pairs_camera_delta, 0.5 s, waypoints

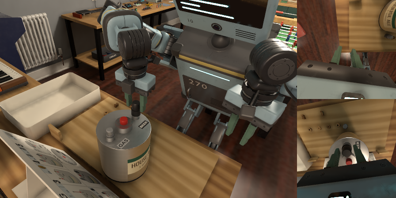R -41 19 610, -2 76 65, 86 35 -38, 42. L 230 93 486, -5 80 60, -63 -49 60, 30. Base. Camera 1432, 5 -79 -61

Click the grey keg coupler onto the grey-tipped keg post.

R: position x=+5 y=-27 z=-10 rotation rx=+1.0 ry=-5.1 rz=-4.0 | L: position x=+0 y=+0 z=-1 | base forward=-1 left=+0 turn_left=+0.0
